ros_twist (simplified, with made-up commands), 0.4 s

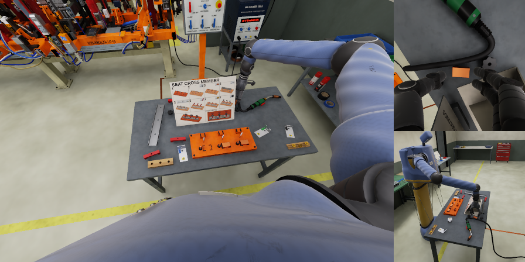R 861 -424 63, 0 0 -100, -90 43 0, 60, tips 0 -42 177, 15 41 178, -15 40 178. Base. Head -8 58. Camera 127 -17 843, 52 -7 -85, -14 -99 0

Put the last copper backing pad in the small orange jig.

twist: {linear: {x: 0.002, y: -0.001, z: -0.003}, angular: {x: 0.00, y: 0.00, z: 0.00}}
gripper: {position: 0.060}
thumb: {thumb_x: 0.000, thumb_y: 0.000, thumb_z: 0.000}
index: {index_x: 0.000, index_y: 0.000, index_z: 0.000}
middle: {middle_x: 0.000, middle_y: 0.000, middle_z: 0.000}
cmd_vel: {linear: {x: 0.000, y: 0.000}, angular: {z: 0.000}}
head: {pan: 0.00, tilt: 0.00}
